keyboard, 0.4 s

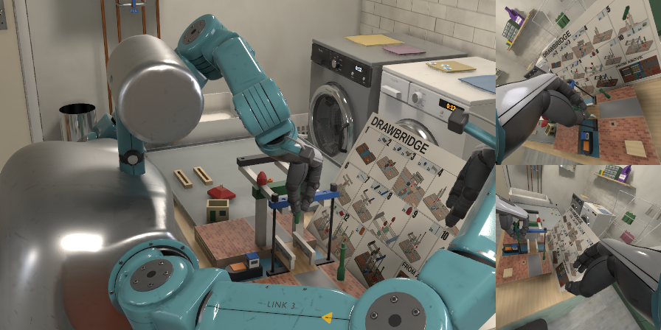R 287 381 745, -35 93 15, 39 0 92, 32, tips 15 23 124, 21 70 125, 4 70 125. L 93 467 928, -3 100 2, -61 0 -79, 3, tips 15 -36 124, 21 -52 124, 4 -56 125. Base. Camera 673, 0 39 92, 100 -1 0

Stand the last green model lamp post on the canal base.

R> x1 L> a1 f68 s2 x3 thumb 0 0 -1
